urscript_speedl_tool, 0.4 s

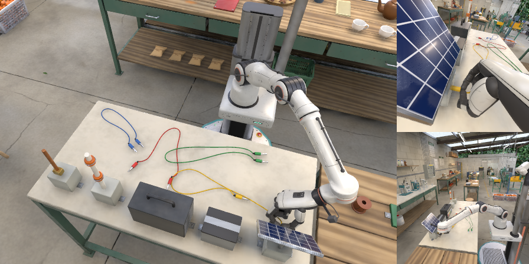R 343 1093 385, -17 92 -37, -90 0 43, 0, tips 23 55 154, 27 76 156, 9 64 89, -14 60 80, -31 59 72. Base. Camera 1985, 2 79 61, 100 -3 0

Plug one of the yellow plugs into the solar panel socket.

speedl(in_tool([0.011, -0.001, 0.003, 0.00, 0.00, 0.00]), a=5)
rq_move(254)
set_thumb([0.000, 0.000, 0.000])
set_index([0.000, 0.000, 0.000])
set_middle([0.000, 0.000, 0.000])
set_ring([0.000, 0.000, 0.000])
set_little([0.000, 0.000, 0.000])
set_base([0.000, 0.000, 0.000])
